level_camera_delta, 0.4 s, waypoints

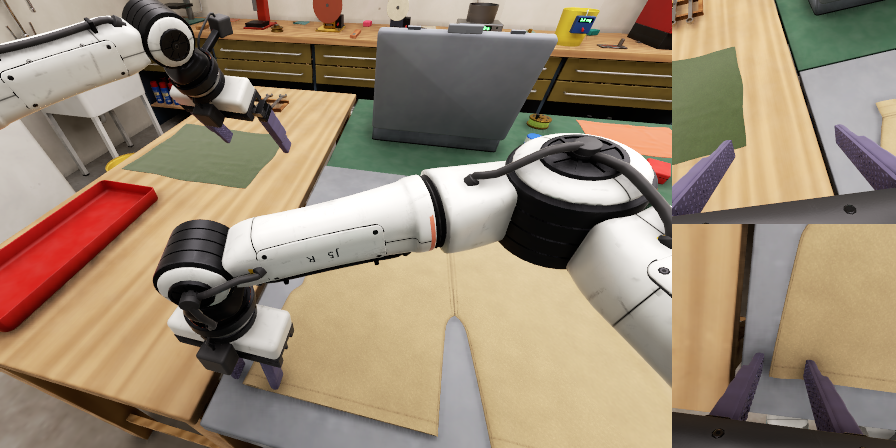R -119 457 164, 0 100 0, 97 0 -23, 52. L -168 280 557, 18 82 55, 95 0 -32, 128. Base. Head 6 43. Camera 1322, 0 68 73, 100 0 0

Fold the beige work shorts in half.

R500502500500500500498 L500500500 B500500500 E500500
